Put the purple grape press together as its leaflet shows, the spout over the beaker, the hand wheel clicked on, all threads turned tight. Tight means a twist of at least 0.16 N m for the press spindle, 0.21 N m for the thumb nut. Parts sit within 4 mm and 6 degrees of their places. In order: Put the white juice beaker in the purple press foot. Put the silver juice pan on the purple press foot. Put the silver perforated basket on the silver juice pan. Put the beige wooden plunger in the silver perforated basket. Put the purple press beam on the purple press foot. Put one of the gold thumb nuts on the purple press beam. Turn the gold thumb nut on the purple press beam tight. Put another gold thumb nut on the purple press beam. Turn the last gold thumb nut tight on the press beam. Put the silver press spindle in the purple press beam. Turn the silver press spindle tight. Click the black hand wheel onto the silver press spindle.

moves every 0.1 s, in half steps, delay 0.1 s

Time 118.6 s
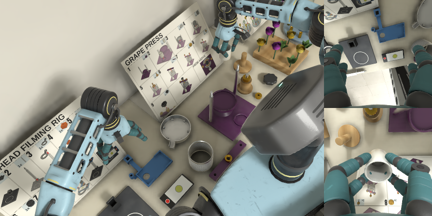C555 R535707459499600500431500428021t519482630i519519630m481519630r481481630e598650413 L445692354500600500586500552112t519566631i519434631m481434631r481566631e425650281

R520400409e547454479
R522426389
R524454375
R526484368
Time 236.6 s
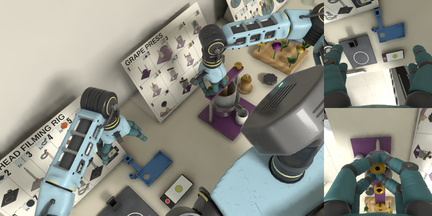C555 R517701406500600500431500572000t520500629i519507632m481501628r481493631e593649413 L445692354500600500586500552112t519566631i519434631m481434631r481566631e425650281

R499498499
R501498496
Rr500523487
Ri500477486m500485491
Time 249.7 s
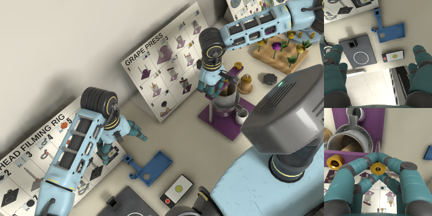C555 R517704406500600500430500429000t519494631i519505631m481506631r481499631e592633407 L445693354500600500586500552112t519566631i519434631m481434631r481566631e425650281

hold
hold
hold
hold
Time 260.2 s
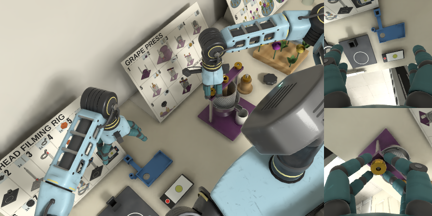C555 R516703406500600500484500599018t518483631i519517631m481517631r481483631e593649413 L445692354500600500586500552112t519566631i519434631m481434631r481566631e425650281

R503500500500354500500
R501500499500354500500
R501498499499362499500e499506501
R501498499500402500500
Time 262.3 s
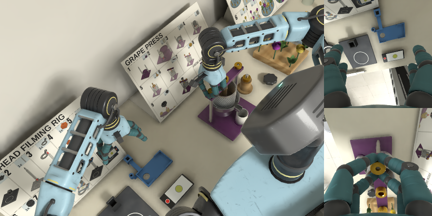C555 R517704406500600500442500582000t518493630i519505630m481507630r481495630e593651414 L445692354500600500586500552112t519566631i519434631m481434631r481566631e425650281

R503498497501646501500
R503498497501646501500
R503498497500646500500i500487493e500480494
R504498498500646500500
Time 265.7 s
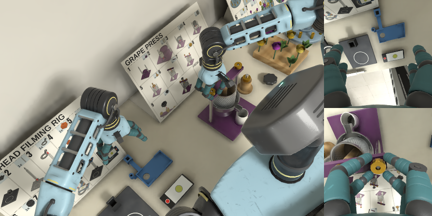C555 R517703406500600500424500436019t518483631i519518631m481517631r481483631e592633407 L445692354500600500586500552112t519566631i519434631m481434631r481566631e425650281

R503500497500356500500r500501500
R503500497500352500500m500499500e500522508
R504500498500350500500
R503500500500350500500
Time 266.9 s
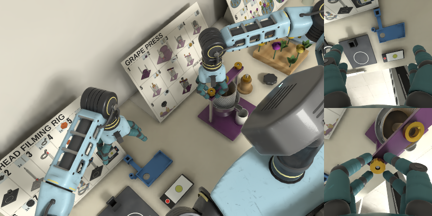C555 R517703406500600500599500510018t518483631i519517631m481517631r481483631e593644412 L445692354500600500586500552112t519566631i519434631m481434631r481566631e425650281

R501500499500352500500e502514504
R501500499499350501500
R501498499499350501500
R503498500500352500500
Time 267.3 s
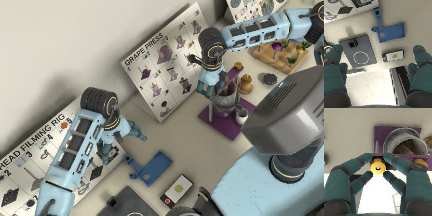C555 R517703406500600500557500582018t518483631i519517631m481517631r481483631e593647413 L445693354500600500586500552112t519566631i519434631m481434631r481566631e425650281

R503500500500352500500e500510503
R501500499500352500500
R501500499500350500500
R501500499500350500500
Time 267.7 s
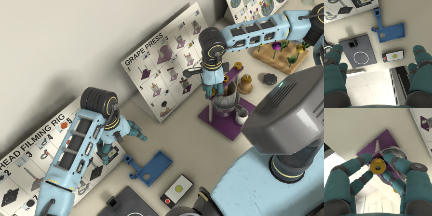C555 R517703406500600500475500597018t518483631i519517631m481517631r481483631e593649413 L445692354500600500586500552112t519566631i519434631m481434631r481566631e425650281

R503498500500376500500
R503498500500424500500
R503498500500466500500
R503500497
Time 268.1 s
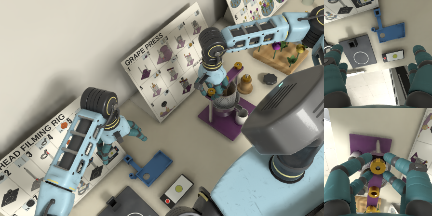C555 R517703406500600500417500555018t518483631i519517631m481517631r481483631e593652414 L445692354500600500586500552112t519566631i519434631m481434631r481566631e425650281

hold
hold
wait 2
R501498499t500506500i500495500m500495500r500505500
R500498500500498500500
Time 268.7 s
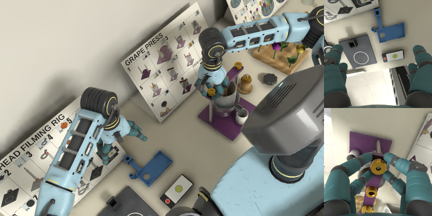C555 R517704406500600500414500552018t518483631i519517631m481517631r481483631e593652414 L445692354500600500586500552112t519566631i519434631m481434631r481566631e425650281

Rt500506500i500495500m500495500r500505500
R501498499500500500500t500506500i500495500m500495500r500505500
Rt500506500i500495500m500495500r500505500
R501498499500508500500t500501499i500495500m500495500r500505500
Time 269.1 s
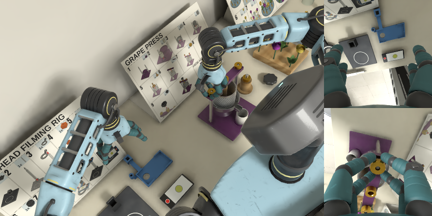C555 R516703406500600500414500551005t518490632i519512631m481511631r481489631e593652414 L445692354500600500586500552112t519566631i519434631m481434631r481566631e425650281

R501500499500546500500t500499499i500495500m500499499r500500499
R503500500500592500500t500504499i500497499m500495498r500503499e500486497
R504500498500626500500t500509497i500492496m500489495r500509496
R503498497500640500500t500512495i500488493m500484492r500515493
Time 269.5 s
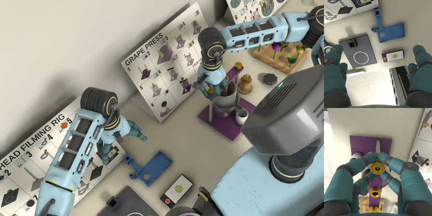C555 R516703406500600500428500569000t518492631i519507631m481510631r481491631e593651414 L445692354500600500586500552112t519566631i519434631m481434631r481566631e425650281

R503498497501644501500t500512495i500486493m500485493r500514493
R501498499501646501500i500486493
R501498499501648501500t500510495m500486493e501484496
R501496499500648500500t499508496m500487494r500511495
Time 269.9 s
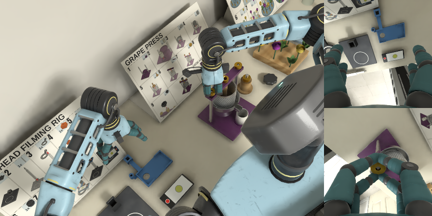C555 R517704406500600500501500600000t519497630i519504629m481504630r481496629e593649413 L445692354500600500586500552112t519566631i519434631m481434631r481566631e425650281

R501496499500648500500
R501496499500646500500
R501498499501646501500m500487493r500511494e500480494
R501498499501646501500i500488493
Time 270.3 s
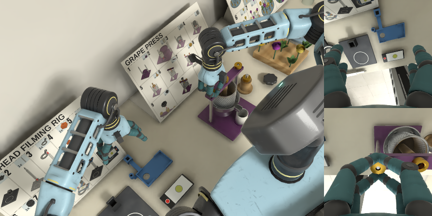C555 R517704406500600500576500565000t519497630i519504630m481504630r481497629e593647413 L445692354500600500586500552112t519566631i519434631m481434631r481566631e425650281

R501498499500648500500
R501496499500648500500t499508496
R501496499500648500500e496480493
R501496499500646500500
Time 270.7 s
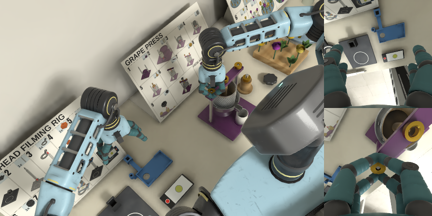C555 R517704406500600500599500485000t519498630i519504629m481504630r481497629e593644412 L445692354500600500586500552112t519566631i519434631m481434631r481566631e425650281

R501496499500646500500
R501496499500646500500
R503496497501648499500e493476490
R503496497500648500500
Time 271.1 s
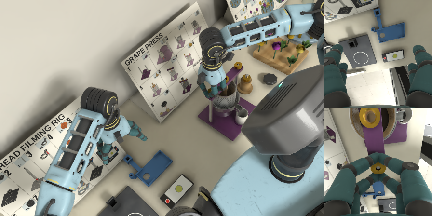C555 R517704406500600500554500416000t519498630i519504629m481504630r481497629e593640411 L445692354500600500586500552112t519566631i519434631m481434631r481566631e425650281

R501496499500648500500
R501496499500646500500e494474489
R501496499500646500500i500488494
R501496499500640500500
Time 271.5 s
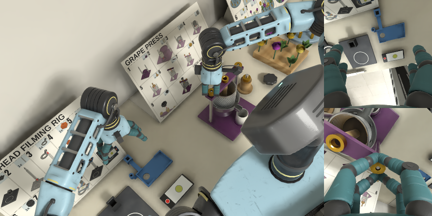C555 R517704406500600500472500404000t519497630i519504629m481503630r481497629e592636409 L445692354500600500586500552112t519566631i519434631m481434631r481566631e425650281

R501496499500600500500
R501496499500554500500
hold
hold
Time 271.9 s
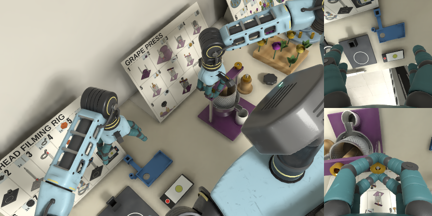C555 R517704406501600500421500439000t519497630i519504629m481503630r481497629e591633408 L445692354500600500586500552112t519566631i519434631m481434631r481566631e425650281

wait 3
Rt499507497i500490495m500490495r500509496
hold
Rt499508496i500489494m500489494r500510495
Rt499509495i500488493m500487493r500512494
Ri500487493
Rt499503497i500494496m500494496r500505496
Rt499489500i500508500m500509500r500490500
Rt499479502i500519502m500520502r500480502
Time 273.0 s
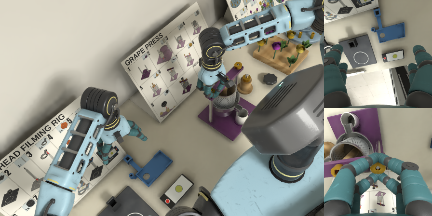C555 R517704406501600500420500440000t519497629i519504629m481504630r481496629e591633407 L445692354500600500586500552112t519566631i519434631m481434631r481566631e425650281

R501496499500496500500t499478502i500522502m500521502r500478502
R504498498500462500500i500517502m500516501
R504500498500422500500t500495500i500508500m500507500r500493500
R504500498500390500500i500502500r500498500
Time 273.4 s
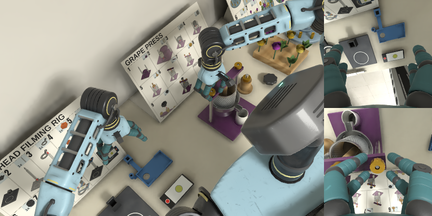C555 R516703406500600500427500432034t518474631i519525631m481524631r481475631e591633408 L445692354500600500586500552112t519566631i519434631m481434631r481566631e425650281

R501500499500374500500t500501500e500520508
R501500499500370500500
R501500499500368500500
R501500499500368500500
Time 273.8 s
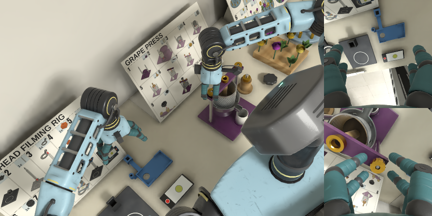C555 R516703406500600500489500401035t518475631i519526631m481525631r481475631e592637409 L445693354500600500586500552112t519566631i519434631m481434631r481566631e425650281

R503500500500368500500
R504500498500370500500e502516507
R503500497500374500500
R497498489500406500500
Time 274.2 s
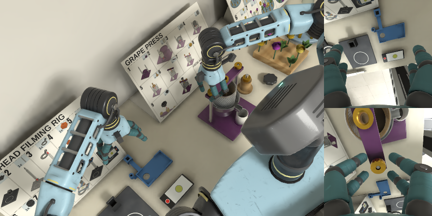C555 R516703406500600500561500421034t518475631i519525631m481525631r481475631e592640411 L445692354500600500586500552112t519566631i519434631m481434631r481566631e425650281

R491500480
R488500478
R487500479
R492500485
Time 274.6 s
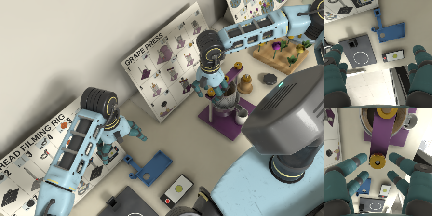C555 R515704403501600500583500444034t518475631i519525631m481525631r481475631e591641411 L445692354500600500586500552112t519566631i519434631m481434631r481566631e425650281

R497500492
hold
hold
Rt500505500i500495500m500495500r500504500
R503498500499500501500t500512500i500488500m500488500r500511500
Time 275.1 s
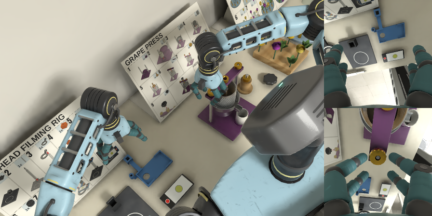C555 R514704402500600500583500444034t518475631i519525631m481525631r481475631e589641411 L445692354500600500586500552112t519566631i519434631m481434631r481566631e425650281

Rr500511500
R503500500500498503500t500507497i500489496m500489496r500510497
Rt500517491i500473486m500477487r500523488
Rt500526485i500460474m500467477r500533478
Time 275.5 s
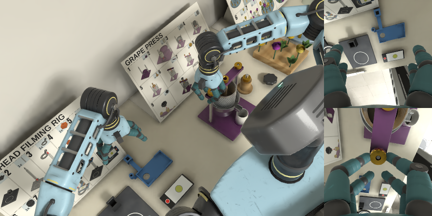C555 R514704402500600500583500444021t518482631i519519631m481512629r481487629e590641411 L445693354500600500586500552112t519566631i519434631m481434631r481566631e425650281

R503498500t500527485i500460473m500472480r500528480
Ri500460473r500525482
hold
Rt501527485i500459472
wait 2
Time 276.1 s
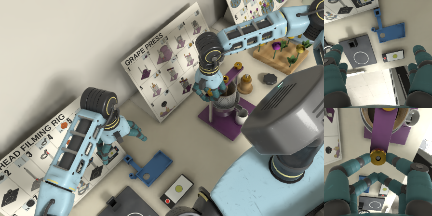C555 R514704402499600500583501445019t518483630i519518631m481504625r481494626e590642411 L445692354500600500586500552112t519566631i519434631m481434631r481566631e425650281

R504496501
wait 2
R504496501501500499500
hold
R504496501500508500500
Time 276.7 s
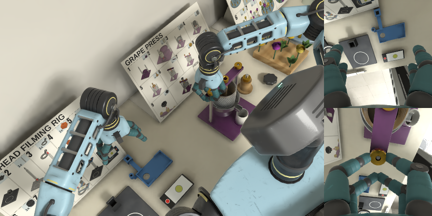C555 R514704402499600500583500445019t519483630i519518631m481504625r481494626e590642411 L445693354500600500586500552112t519566631i519434631m481434631r481566631e425650281

R503496503500524500500
R500496506501538501500
R499496507503548500500
R499496507503550500500
